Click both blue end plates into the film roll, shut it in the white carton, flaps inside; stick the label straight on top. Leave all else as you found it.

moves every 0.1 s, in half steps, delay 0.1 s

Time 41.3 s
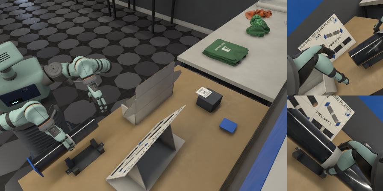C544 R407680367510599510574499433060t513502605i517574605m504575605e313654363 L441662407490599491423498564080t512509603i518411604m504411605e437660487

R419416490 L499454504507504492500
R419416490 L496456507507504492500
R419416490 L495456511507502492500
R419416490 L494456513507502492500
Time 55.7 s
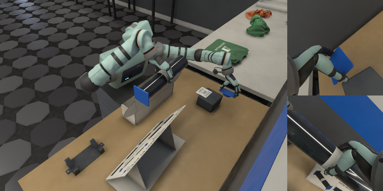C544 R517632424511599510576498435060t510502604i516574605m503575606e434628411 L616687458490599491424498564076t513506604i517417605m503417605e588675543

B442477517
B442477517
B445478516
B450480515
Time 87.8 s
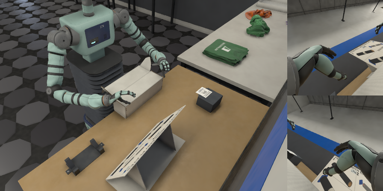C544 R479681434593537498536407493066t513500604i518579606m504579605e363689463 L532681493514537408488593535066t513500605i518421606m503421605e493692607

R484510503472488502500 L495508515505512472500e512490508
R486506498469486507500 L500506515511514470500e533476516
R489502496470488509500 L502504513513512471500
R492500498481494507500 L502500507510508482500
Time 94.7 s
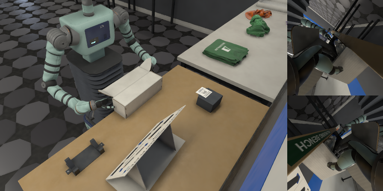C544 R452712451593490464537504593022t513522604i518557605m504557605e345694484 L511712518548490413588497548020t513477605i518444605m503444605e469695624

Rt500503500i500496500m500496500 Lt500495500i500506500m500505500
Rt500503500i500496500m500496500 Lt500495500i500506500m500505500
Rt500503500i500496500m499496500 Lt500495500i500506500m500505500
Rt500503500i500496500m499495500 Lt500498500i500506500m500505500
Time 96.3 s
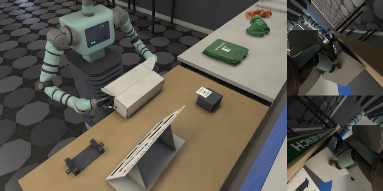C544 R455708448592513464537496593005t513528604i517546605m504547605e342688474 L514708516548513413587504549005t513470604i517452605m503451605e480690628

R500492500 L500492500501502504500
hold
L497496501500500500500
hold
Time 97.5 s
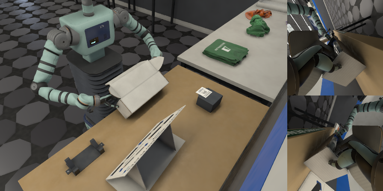C544 R461702444584546472540484590005t513528604i518546605m504547605e346675453 L519702511540546420584516551005t513470604i517452605m503451605e503676626

R523478480527500529500 L523476480525502529500e561456465
R524482478527500529500 L526480479525500529500e552462460
R526484477525500529500 L526482479525500529500
R526486477525500529500 L526484479525500529500
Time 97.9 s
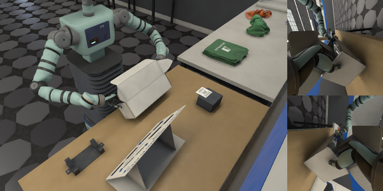C544 R466699439571568483544476586005t513528604i518546605m504547605e356665442 L525699506527567431580525555005t512470604i516452605m503451605e515667618

R526490477525500529500t502513496 L526488477525500529500
R526492477523500526500 L526490477525500529500
R526496479523500526500 L526494479525500529500
R523498480523500526500 L524496478521500526500
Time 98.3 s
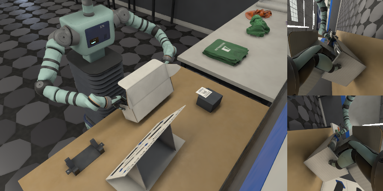C544 R472698434555584497550470581005t513529604i518547605m504547605e369660436 L530698501509584446574531560005t512470604i516452605m503451605e522662606

R521500481520500523500 L521498479520500523500
R520502483518500522500 L520500483519500521500
R519502485517500520500 L517500484517500518500
R516502488516500517500 L515500486516500517500
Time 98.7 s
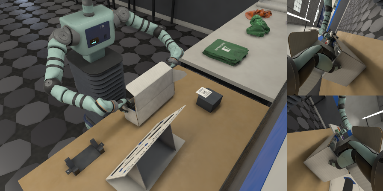C544 R476699430539591511556467576005t513529604i518547605m504547605e382656435 L535699497494591459568533565005t512470604i516452605m503451605e526659594

R512500489514500515500 L512500489514500515500
R509498490509500511500 L509498492511500512500
R508500494508500509500 L508498494508498509500
R503500499505500506500
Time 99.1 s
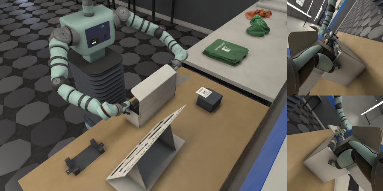C544 R479700428530593520559466573005t514529604i518547605m504547605e392654435 L537700495485593467564534568005t512470604i516452605m503452606e526657586

R500500500 L501498498502500501500
R500500500
hold
Rt501510497i499493498m500495498 Lt502482493i500514494m500507496
Rt500503499i500498499m500498499 Lt503476489i500518492m500509495
Rt500499500i500501500m500501500 Lt503475489
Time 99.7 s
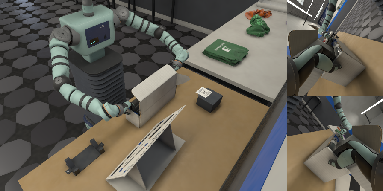C544 R479700428529594520559466573006t514529604i518547605m504547605e393653435 L537700495485594468564534569005t512470604i516452605m503452605e526656586

Rm500501500
Rt500498500i500502500m500502500 L497498501
Rt500497500i500502500m500502500
Rt500494500i500507500m500507500
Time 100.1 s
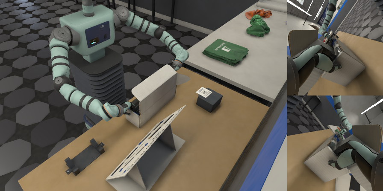C544 R479701428529594520559466573010t514526604i518550605m504549605e393654435 L538700495485594468564534569004t513470604i519453605m502452605e527656586

Rt499492500i500508500m500509500
Rt499495500i500507500
hold
R497494503i499503500m499503500
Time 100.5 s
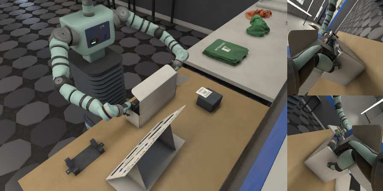C544 R479701428529594520559466573025t513520604i518557605m504558605e393654435 L538700495485594468564534569004t513470604i519453605m502452605e527656586

R490480505495500496500t500494500i499508500m499507500
R482466509492500491500t500497500i500503500m499503500 L497500501
R481460513495502488500t500492500i500507500m500507500
R485460514502506488500t500489500i500510500m500510500 L497502501
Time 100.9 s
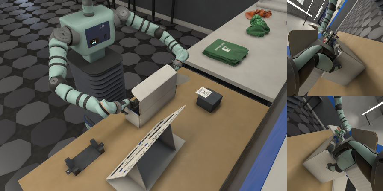C544 R476695429534593516558466574034t513516604i518563605m503563605e385653434 L538700495485594468564534569004t513469604i519453605m502452605e526656586

R497466518514512490500t500484500i500516500m500515500
R508472521526518491500t500482500i500518500m500518500e486528510
R514476523530520492500t500482499i500517499m500518500
R515478526530520492500t500482496i500517496m500518497
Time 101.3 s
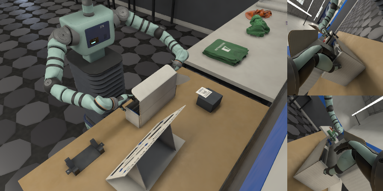C544 R478688433543587525564451560074t513496604i518583605m503583606e379657435 L538700495485594468564534569004t513469604i519453605m502452605e526656586

R518480529530520492500t500485495i500514494m500515495
R525482533528518492500
R543488545527516494500
R557496558525512495500
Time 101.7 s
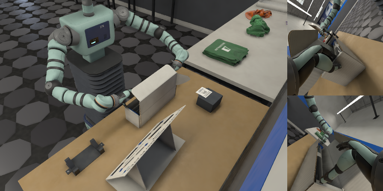C544 R485685441551578537568437538080t513482600i518597600m503597601e380664439 L538700495485594468564534569004t513469604i519453605m502452605e526656586

R568504565518508497500
R573510567513504498500 Lt504475489i498519491m502510495
R573514567511502499500
R571516568508500500500 L497502501
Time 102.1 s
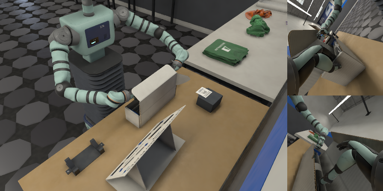C544 R501687456553572544569433528080t513481599i518597599m503598601e392669444 L538700495485594468564534569004t513469604i516453605m504452605e526656586

R556518555505498504500
R539520542505496506500
R531520535502494507500
R526520531502494507500
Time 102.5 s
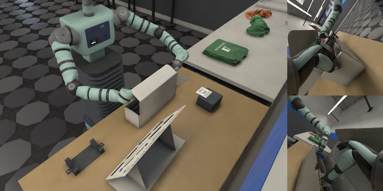C544 R511692467549572549570434527080t513481599i518597599m503598601e403670449 L538700495485594468565534569004t512469604i515452605m505452605e526656586

R515512519
R504502508499500502500
hold
hold
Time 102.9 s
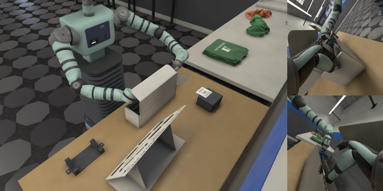C544 R513694469547573550571436528080t513481599i518597599m503598601e406670451 L538700495485594468565534569004t512469604i515452605m505452605e526656586

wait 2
R497502501497498501500
R499506504497496501500
R498506506499496502500
R498506506499496504500
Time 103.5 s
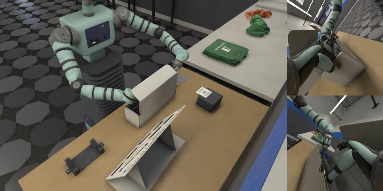C544 R513695469545574550571436530080t513481599i518597599m503598601e407670451 L538700495485594468565534569004t512469604i515452605m505452605e526656586

R498506506497496503500
R498506506497496501500
R501508504497496501500
R501508503497496503500
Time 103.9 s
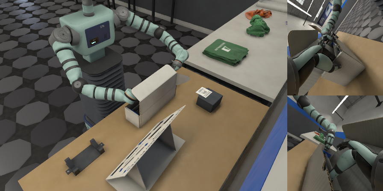C544 R513697471542576550572438533080t513481599i518597599m503598601e409669451 L538700495485594468565534569004t512469604i515452605m505452605e526656586

R503504499
R506500495
R506500494t495501499
R506498494t494501499
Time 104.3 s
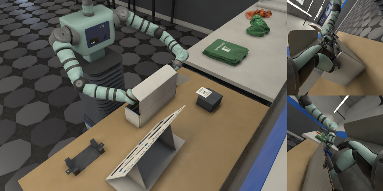C544 R514699470540577550572440534080t517481599i518597599m503598601e411668452 L538700495485594468565534569004t512469604i515452605m505452605e526656585

R506498495t493501499
R506498495
R506498494t495501500
R506498494
